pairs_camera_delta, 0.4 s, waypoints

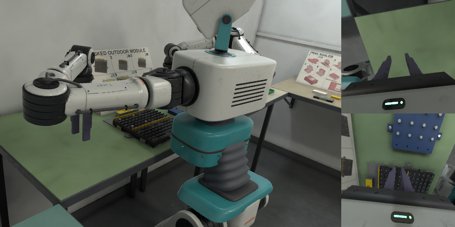R -26 -37 1361, -13 92 38, 76 34 -56, 18. L -298 66 957, -13 92 38, -76 -34 56, 50. Base. Camera 551, 13 -92 -38

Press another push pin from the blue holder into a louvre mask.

R: position x=+48 y=-20 z=+76 rotation rx=+0.5 ry=-0.2 rz=-0.4 | L: position x=+0 y=+0 z=+0 rotation rx=+0.0 ry=+0.2 rz=-0.2 | base forward=+0 left=+0 turn_left=+0.0
